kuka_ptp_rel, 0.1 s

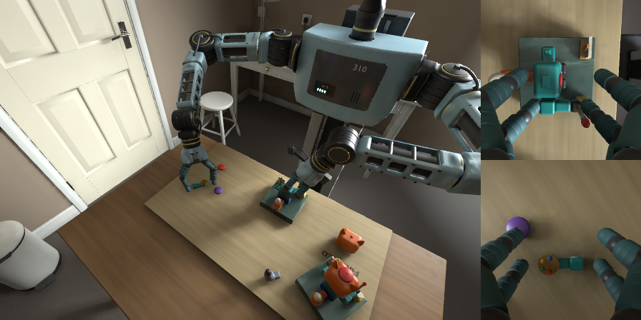R joints 88 69 -110 101 -82 45 -119, 501 -270 54, 25 36 -90, 82 -57 0, 72, tips 19 -44 131, 19 44 131, -19 44 131, -19 -44 132. L joints 82 39 -94 120 -97 65 -100, 371 10 113, 0 -36 -93, -100 2 -1, 64, tips 19 40 131, 19 -40 131, -19 -29 131, -19 29 131. Torso joints 674. Base. Camera 814 119 650, -58 -41 -71, -58 81 1

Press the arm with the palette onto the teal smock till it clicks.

R: PTP_REL {A1 -0.29, A2 -0.22, A3 -0.02, A4 -0.31, A5 0.04, A6 -0.25, A7 -0.14}
R: GRIP(72.1)
L: PTP_REL {A1 -0.12, A2 -0.14, A3 -0.08, A4 -0.21, A5 -0.11, A6 -0.09, A7 -0.05}
L: GRIP(64.5)
